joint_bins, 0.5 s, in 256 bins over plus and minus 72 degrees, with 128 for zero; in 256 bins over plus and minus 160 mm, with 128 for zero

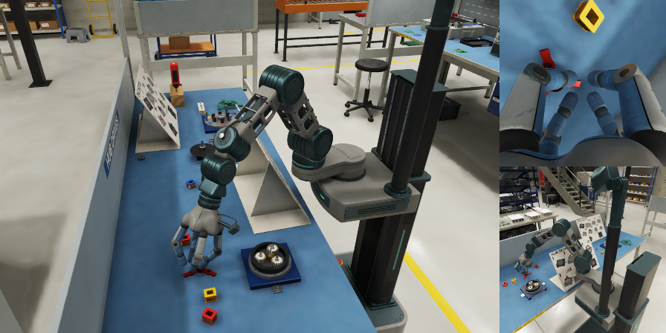R joints -15 -16 26 106 -6 19 37, 640 325 913, 36 32 -88, 93 -11 34, 27, tips 0 -23 157, 22 0 157, 0 22 157, -23 0 157. Torso joints 579. Base. Camera 637 1058 1656, -18 -83 -53, -98 21 0

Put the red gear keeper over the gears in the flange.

122 133 140 96 132 177 124 56 128 124 128 132 128 128 128 132 128 124 128 128 128 128 128 128
